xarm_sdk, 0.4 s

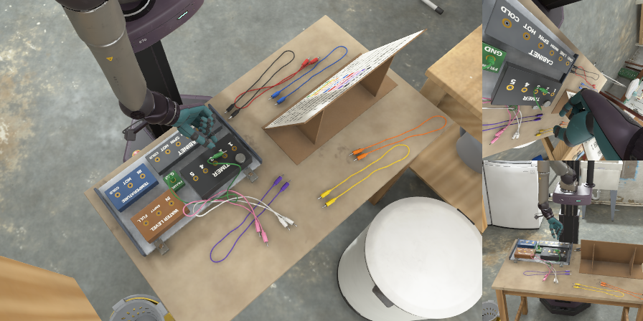R 405 -36 159, 82 24 -52, -55 58 -60, 10, tips 15 29 124, 16 64 125, 6 43 75, -10 40 66, -21 39 59. Base. Camera 845 -233 1149, -33 21 -92, 63 77 -5
arm.set_servo_cartesian([404.6, -35.9, 159.0, -130.6, 37.6, -101.2])
arm.set_gripper_position(89)
arm.move_thumb(15.3, 28.8, 124.2)
arm.move_index(15.5, 64.2, 125.0)
arm.move_middle(6.4, 43.5, 74.6)
arm.move_ring(-9.8, 39.9, 65.9)
arm.move_little(-20.8, 39.4, 59.1)
base.move(0.0, 0.0, 0.0)

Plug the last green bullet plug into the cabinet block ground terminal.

arm.set_servo_cartesian([401.4, -34.4, 140.3, -148.6, 41.5, -97.7])
arm.move_thumb(14.6, 29.5, 124.2)
arm.move_index(15.6, 64.7, 124.9)
arm.move_middle(5.6, 43.6, 73.9)
arm.move_ring(-9.8, 39.8, 65.8)
arm.move_little(-20.6, 38.8, 59.6)
base.move(0.2, 0.0, 0.0)
